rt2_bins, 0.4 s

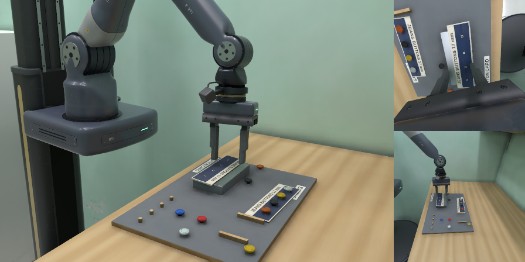R 511 9 58, 6 -10 -99, -96 -26 -3, 52. Camera 934 -668 355, -58 76 -29, 80 61 2

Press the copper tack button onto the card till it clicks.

0 135 152 128 101 117 173 189
